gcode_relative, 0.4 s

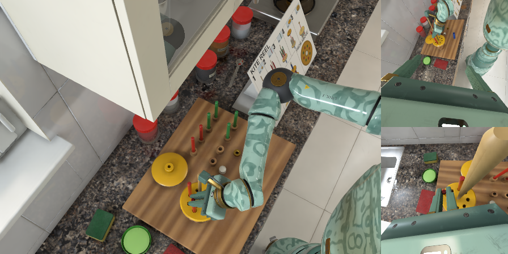R 513 -92 259, 65 -5 -75, -9 -100 -1, 10. L 403 261 511, 7 -74 -67, -88 27 -39, 110. Camera 441 228 1325, 10 -46 -88, -99 -14 -3

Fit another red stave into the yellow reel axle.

T1 G91 G1 X0.0 Y0.0 Z0.0 A0.0 B0.0 C0.0 S25.3
